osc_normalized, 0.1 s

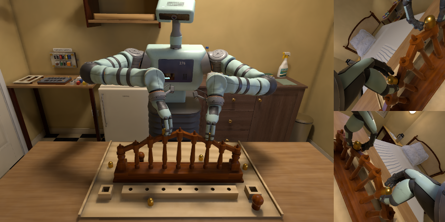R 532 -58 224, 0 0 -100, 94 34 0, 26, tips 13 20 105, 21 59 106, 5 60 105. L 534 109 204, 0 0 -100, -99 17 0, 26, tips 12 -20 104, 21 -59 105, 5 -59 105. Base. Camera 1186 -63 611, -91 1 -42, 1 100 1

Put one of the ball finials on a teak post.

[0.000, 0.000, 0.000, 0.000, 0.000, 0.000, 0.27, 0.000, 0.000, 0.000, 0.000, 0.000, 0.000, 0.000, 0.000, 0.000, 0.000, 0.000, 0.000, 0.000, 0.000, 0.000, 0.29, 0.000, 0.000, 0.000, 0.000, 0.000, 0.000, 0.000, 0.000, 0.000, 0.000, 0.000, 0.000]
